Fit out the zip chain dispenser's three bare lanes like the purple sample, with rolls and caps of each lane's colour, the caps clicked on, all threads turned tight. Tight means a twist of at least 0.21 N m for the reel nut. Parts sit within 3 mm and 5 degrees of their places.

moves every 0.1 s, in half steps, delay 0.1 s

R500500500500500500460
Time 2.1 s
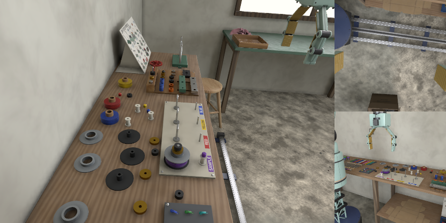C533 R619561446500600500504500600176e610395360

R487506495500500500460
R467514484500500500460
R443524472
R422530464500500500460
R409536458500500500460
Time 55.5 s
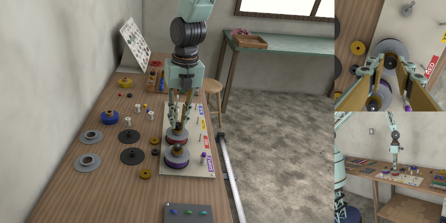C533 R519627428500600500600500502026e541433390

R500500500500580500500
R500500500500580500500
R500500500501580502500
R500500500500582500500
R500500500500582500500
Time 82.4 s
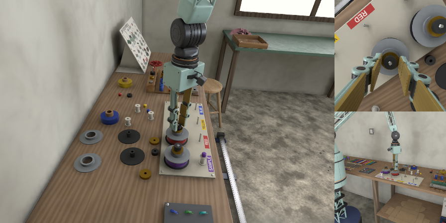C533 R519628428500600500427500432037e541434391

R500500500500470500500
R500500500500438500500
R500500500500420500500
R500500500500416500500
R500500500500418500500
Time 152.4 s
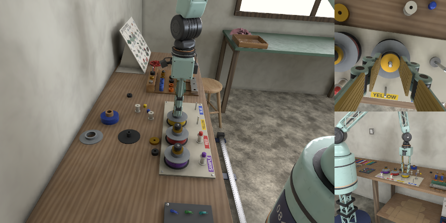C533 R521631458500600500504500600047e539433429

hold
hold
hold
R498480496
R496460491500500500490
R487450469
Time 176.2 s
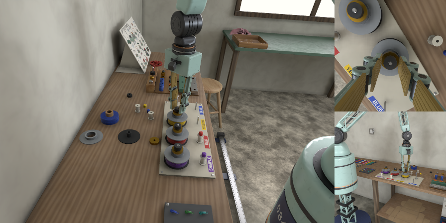C533 R521628458500600500417500556036e540431428

R500500500500420500500
R500500500500446500500
R500500500500478500500
hold
R500500500500502500482
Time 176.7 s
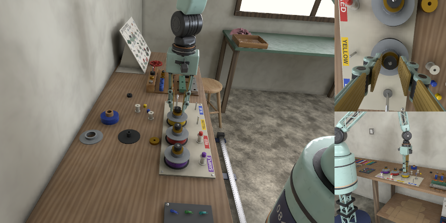C533 R521628458500600500401500511036e540431428

hold
hold
R500500500
hold
hold
R500500500500534500500
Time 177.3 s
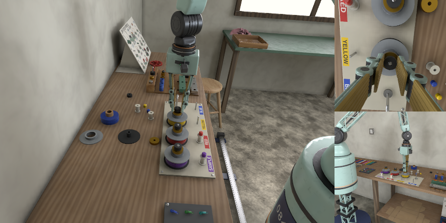C533 R521628458500600500401500512027e540431428

R500500500500568500500
R500500500500582500500
R500500500500582500500
R500500500500582500500
R500500500500582500500
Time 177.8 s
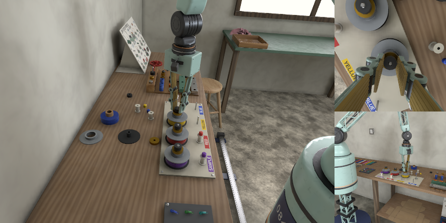C533 R521628458500600500427500568027e540431428

R500500500500582500500
R500500500500582500500
R500500500500582500500
R500500500500582500500
R500500500500582500500
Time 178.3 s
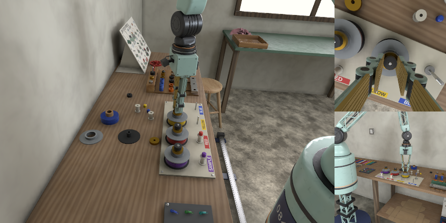C533 R520628458500600500494500600027e540431428

R500500500500582500500
R500500500500582500500
R500500500500582500500
R500500500500582500500
R500500500500582500500
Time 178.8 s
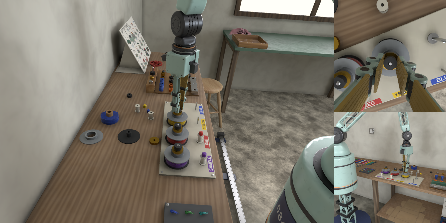C533 R521628458500600500565500576027e540431428

R500500500500582500500
R500500500500582500500
R500500500500582500500
R500500500500582500500
R500500500500582500500
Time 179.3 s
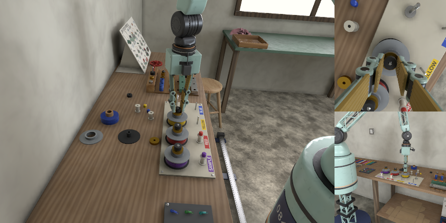C533 R521628458500600500600500510027e540431428

R500500500500582500500
R500500500500582500500
R500500500500582500500
R500500500500582500500
R500500500500582500500
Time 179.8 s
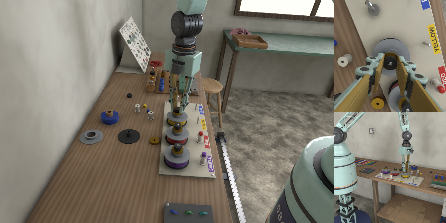C533 R521628458500600500578500438027e540431428

R500500500500582500500
R500500500500582500500
R500500500498582501500
R500500500498582501500
R500500500500582500500
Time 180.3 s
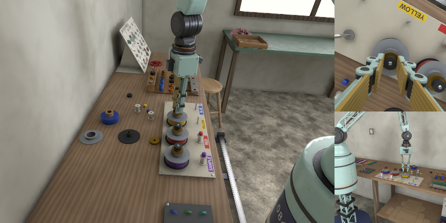C533 R521628458499600500514500401027e540431428

R500500500501582497500
R500500500500582500500
R500500500499582503500
R500500500501578502510
R500500500499552498509
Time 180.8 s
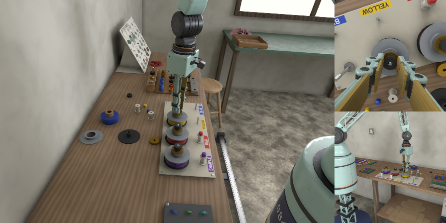C533 R521628458499600500441499419027e540431428

hold
hold
R500500500499496498500
R500500500500468500500
R500500500500436500500
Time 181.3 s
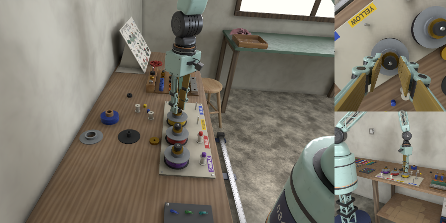C533 R521628458500600500432500427036e540431428

R500500500500420500500
R500500500500418500500
R500500500500418500500
R500500500500418500500
R500500500500418500500
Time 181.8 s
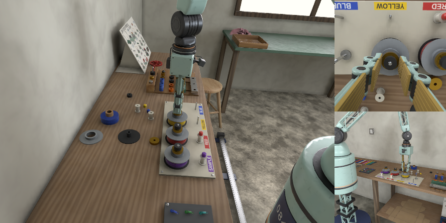C533 R521628458500600500498500400036e540431428

R500500500500418500500
R500500500500418500500
R500500500501418502500
R500500500501418502500
R500500500500418500500
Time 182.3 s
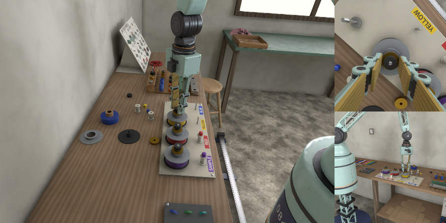C533 R521628458500600500568500427036e540431428

R500500500500418500500
R500500500500420500500
R500500500500418500500
R500500500500418500500
R500500500500418500500
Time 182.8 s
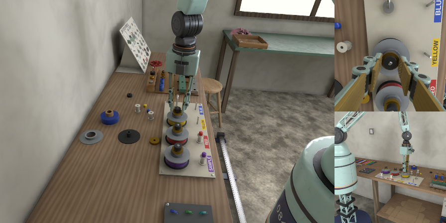C533 R520628458500600500600500495036e540431428

R500500500502418499500
R500500500502418499500
R500500500500418500500
R500500500500418500500
R500500500500420500500
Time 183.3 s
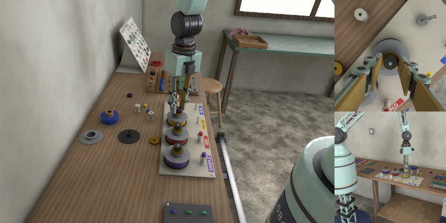C533 R521628459500600500576500565036e540431428

R499500498500418500500
R500500500500418500500
R500500500500418500500
R500500500500418500500
R500500500500418500500
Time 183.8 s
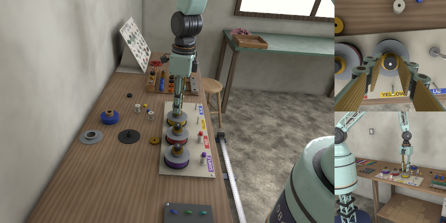C533 R521628458500600500509500600036e540431428

R500500500500418500500
R500500500500418500500
R500500500500418500500
R500500500500418500500
R500500500500418500500
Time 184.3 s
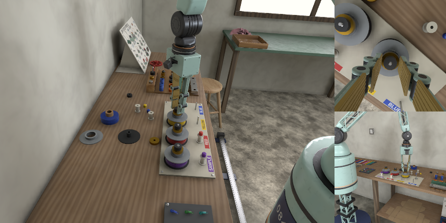C533 R520628458500600500438500578036e540431428

R500500500500418500500
R500500500500418500500
R500500500501420502500
R500500500501446502500
hold
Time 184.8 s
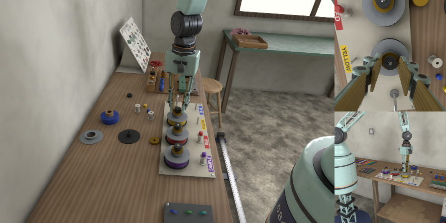C533 R520628458500600500401500516036e540431428

hold
R500500500500500500482
hold
hold
hold
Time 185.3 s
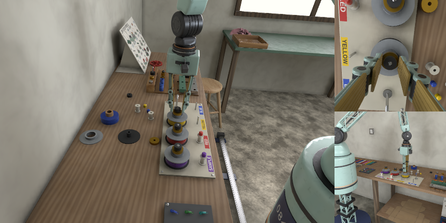C533 R521628458499600500401500511027e540431428

hold
hold
R500500500500534500500
R500500500500568500500
R500500500500582500500
R500500500500582500500
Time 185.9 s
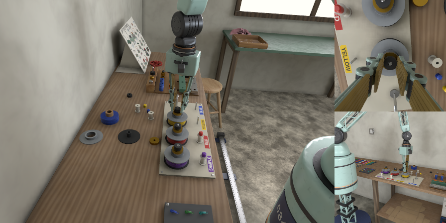C533 R521628458499600500409499542027e540431428

R500500500500582500500
R500500500500582500500
R500500500500584500500
R500500500498584501500
R500500500498582501500
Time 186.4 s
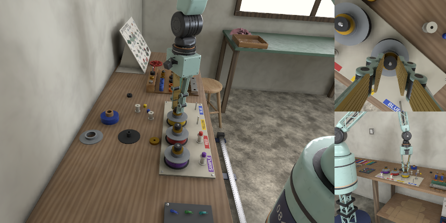C533 R520628458500600500465500593027e540431428

R500500500499582498500
R500500500499582498500
R500500500500582500500
R500500500500582504500
R500500500500582500500
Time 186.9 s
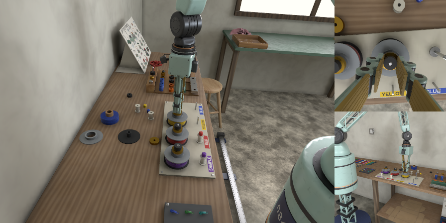C533 R521628458499600500539500592027e541431428

R500500500498582496500
R500500500499582498500
R500500500501582502500
R500500500501582502500
R500500500498582501500
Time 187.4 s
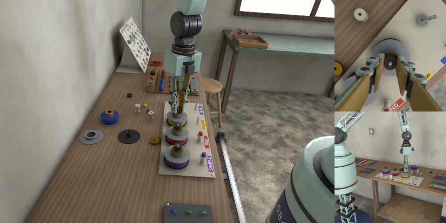C533 R521628458500600501592500540027e540431428

R500500500498584501500
R500500500500584500500
R500500500502582499500
R500500500500580500500
R500500500498582501500
